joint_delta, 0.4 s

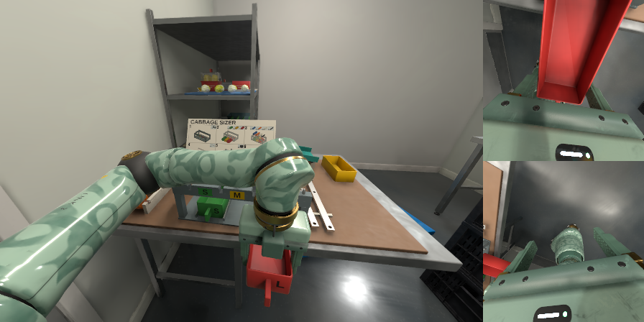R joints 160 62 -111 107 -112 138 -157, 453 -331 231, 0 0 -100, -50 -87 0, 110. L joints 111 27 -77 117 -127 127 61, 448 77 79, 1 0 -100, 25 -97 0, 82. Torso joints 154. Base. Head 25 25. Camera 240 39 397, 82 38 -42, 42 -91 0

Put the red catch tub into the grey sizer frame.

L493509475453489475456495 B500500500
